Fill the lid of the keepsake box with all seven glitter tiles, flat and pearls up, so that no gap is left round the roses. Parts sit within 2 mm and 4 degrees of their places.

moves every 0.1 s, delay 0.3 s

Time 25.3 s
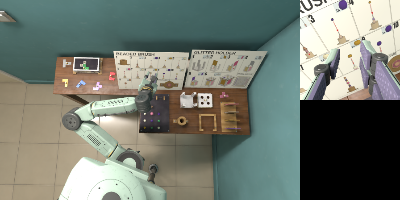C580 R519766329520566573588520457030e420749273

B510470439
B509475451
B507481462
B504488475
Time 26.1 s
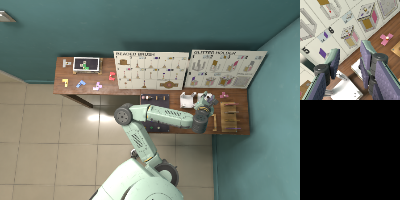C580 R585766302539566564573520435030e474749277

hold
hold
hold
R506514502495497499500
R514529504489493498500
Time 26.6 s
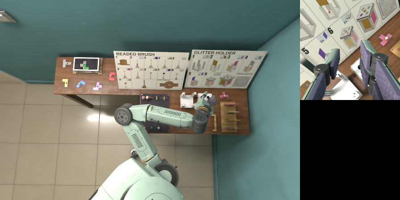C580 R584766303540566564573520435030e474749277

R527539508481485496500
R537541511474478495500
R544542512470473496500
R547543513468470498500
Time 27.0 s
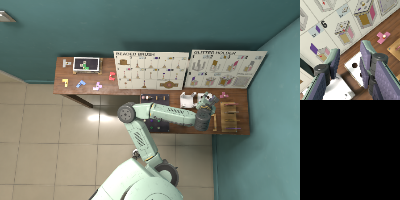C580 R590776305535574558580508441030e482752282

R548542513470468500500e571514516
R547541513472467502500e571512509
R545540512475467505500
R541538511478469507500
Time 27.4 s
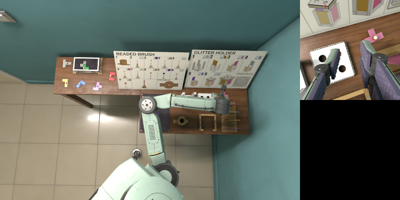C580 R610794310518593531597487482030e511758291

R531529508485476506500
R521520505491484504500
R509508503496492502500
R503502501
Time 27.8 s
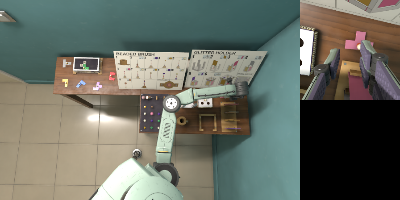C580 R627809315501600503596498527030e539764291

hold
hold
hold
hold
